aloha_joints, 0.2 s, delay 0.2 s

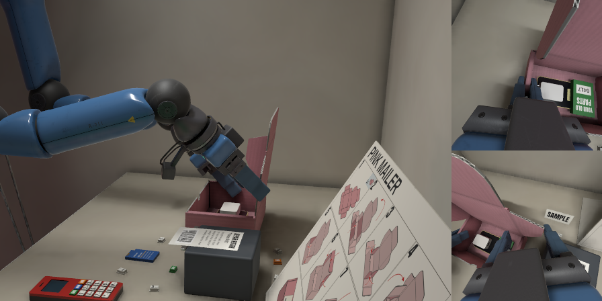R joints -4 13 93 15 -64 -21, 654 -123 940, 64 28 -71, 40 -92 0, 70. L joints -13 6 88 -7 -53 10, 614 116 854, 67 -5 -74, -8 -100 0, 13. Torso joints 724. Base. Camera 663 -1057 1233, -6 97 -24, 100 7 3
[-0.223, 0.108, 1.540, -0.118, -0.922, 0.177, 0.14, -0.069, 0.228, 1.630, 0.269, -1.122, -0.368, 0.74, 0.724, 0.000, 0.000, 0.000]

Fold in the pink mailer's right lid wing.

[-0.221, 0.112, 1.514, -0.118, -0.903, 0.178, 0.07, -0.156, 0.131, 1.714, 0.203, -1.092, -0.279, 0.74, 0.724, 0.000, 0.000, 0.000]
